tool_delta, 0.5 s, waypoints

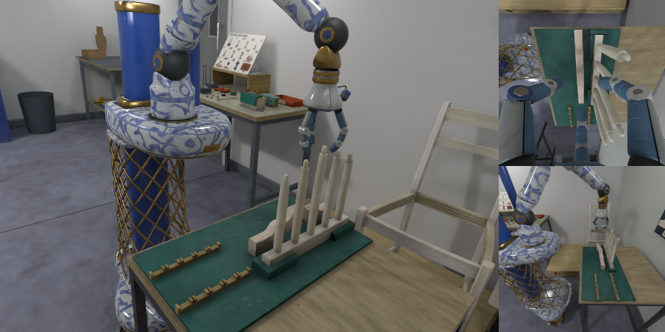R 186 252 759, 2 100 -4, 18 -4 -98, 61, tips 0 -40 147, 33 18 147, -33 19 147. Base. Camera 493, 3 39 92, 100 -7 0

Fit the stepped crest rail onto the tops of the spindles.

R455519628497502437505t500499500i503502500m498501500 B500500500
